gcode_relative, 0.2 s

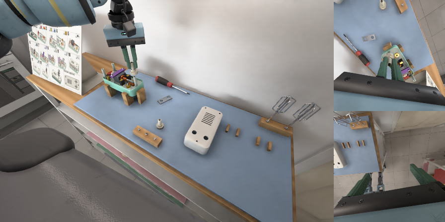R 417 -350 297, -1 0 -100, 0 -100 0, 110. L 528 330 194, 0 -1 -100, -60 80 -1, 12. Base. Head 25 48. Camera 186 34 426, 61 28 -74, 42 -91 0

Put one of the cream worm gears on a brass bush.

T2 G91 G1 X-6.4 Y23.9 Z-15.2 A0.3 B0.1 C1.1 S8.6
